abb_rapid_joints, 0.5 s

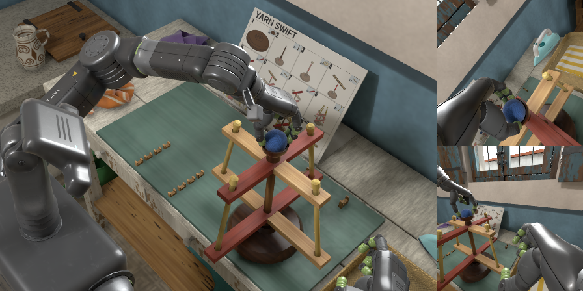R joints 65 108 -49 107 154 -51 -13, 384 -387 324, 13 70 -71, 94 14 31, 33, tips 15 13 110, 15 80 110, 7 43 74, -10 40 66, -21 39 60. L joints 119 5 -78 78 82 -83 49, 499 -108 350, 1 0 -100, -90 44 -1, 41, tips 15 -18 124, 24 -74 125, 6 -73 125, -10 -43 56, -22 -42 51. Torso joints 238. Base. Camera -108 -576 1119, 48 50 -72, 73 -69 0
T_ROB_R: MoveAbsJ [65.0,108.3,-48.6,106.6,153.8,-51.0,-13.2], vmax, fine, tool0;
T_ROB_R: g_MoveTo 33.4;
T_ROB_R: Set_thumb [15.3,13.4,109.5];
T_ROB_R: Set_index [15.2,80.2,110.3];
T_ROB_R: Set_middle [6.6,43.2,74.1];
T_ROB_R: Set_ring [-9.8,40.3,66.1];
T_ROB_R: Set_little [-21.4,39.3,59.9];
T_ROB_L: MoveAbsJ [118.6,5.1,-78.2,78.1,81.9,-83.2,49.5], vmax, fine, tool0;
T_ROB_L: g_MoveTo 40.5;
T_ROB_L: Set_thumb [14.6,-17.7,124.3];
T_ROB_L: Set_index [23.6,-73.5,125.3];
T_ROB_L: Set_middle [6.0,-73.0,125.0];
T_ROB_L: Set_ring [-10.1,-43.0,55.6];
T_ROB_L: Set_little [-21.9,-42.1,50.6];
Set_torso [237.6];
Set_base [0.0,0.0,0.0];

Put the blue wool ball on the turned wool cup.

T_ROB_R: MoveAbsJ [64.9,108.3,-48.5,106.6,153.8,-51.0,-13.2], vmax, fine, tool0;
T_ROB_R: g_MoveTo 33.5;
T_ROB_R: Set_thumb [14.7,12.6,109.9];
T_ROB_R: Set_index [15.9,80.6,110.7];
T_ROB_R: Set_middle [6.6,44.0,73.4];
T_ROB_R: Set_ring [-9.7,39.9,65.5];
T_ROB_R: Set_little [-21.2,39.4,60.0];
T_ROB_L: MoveAbsJ [118.4,5.1,-78.3,78.1,82.2,-83.3,49.4], vmax, fine, tool0;
T_ROB_L: g_MoveTo 43.5;
T_ROB_L: Set_thumb [14.7,-16.4,124.4];
T_ROB_L: Set_index [23.7,-74.6,125.4];
T_ROB_L: Set_middle [6.0,-74.0,125.0];
T_ROB_L: Set_ring [-10.2,-43.2,55.5];
T_ROB_L: Set_little [-21.5,-42.1,50.5];
Set_base [-0.1,-0.1,0.0];
